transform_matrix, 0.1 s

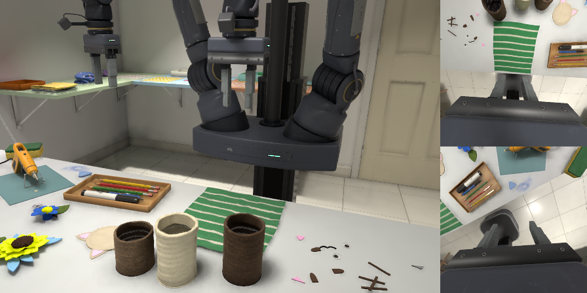R 351 -378 990, -1 0 -100, -36 -93 0, 68. L 450 37 986, 0 0 -100, 0 -100 0, 34. Base. Camera 1059 250 1105, -88 -36 -32, -38 92 1
right matrix: 0.934 -0.356 -0.006 0.351 -0.356 -0.934 0.001 -0.378 -0.006 0.001 -1.000 0.990; gripper: 0.068
left matrix: 1.000 0.000 -0.004 0.450 0.000 -1.000 0.003 0.037 -0.004 -0.003 -1.000 0.986; gripper: 0.034
base: 0.000 0.000 0.000

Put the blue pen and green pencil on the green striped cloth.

right matrix: 0.848 -0.530 0.000 0.374 -0.530 -0.848 -0.003 -0.358 0.002 0.002 -1.000 0.962; gripper: 0.038
left matrix: 1.000 0.000 0.002 0.451 0.000 -1.000 0.000 0.066 0.002 0.000 -1.000 0.959; gripper: 0.024
